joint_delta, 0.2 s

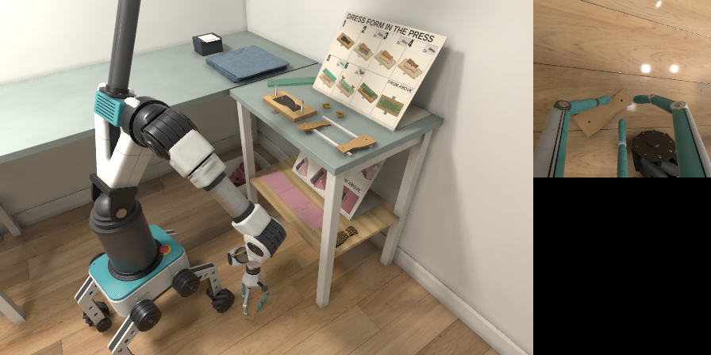R joints 45 43 -99 82 36 -48 -72, 263 -303 54, -25 -10 -96, -76 63 14, 49, tips 0 -31 200, 27 16 199, -26 16 199. Torso joints 56. Base. Camera -196 -908 1382, 55 55 -63, 68 -73 -5

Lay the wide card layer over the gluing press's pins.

R499492500485504506495499i500500500m500500500 B500500500
